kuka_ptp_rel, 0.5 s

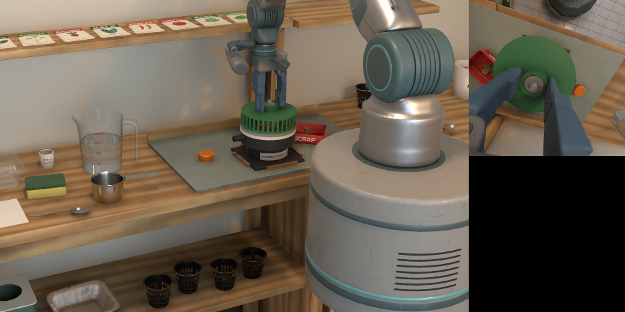R joints -14 53 87 0 39 -4, 637 149 156, 1 0 -100, -30 95 0, 45. Torso joints 326. Base. Camera -1252 515 867, 90 -14 -41, -15 -99 2

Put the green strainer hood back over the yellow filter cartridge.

PTP_REL {A1 -0.06, A2 0.11, A3 0.00, A4 0.03, A5 -0.03, A6 0.03}
GRIP(58.9)
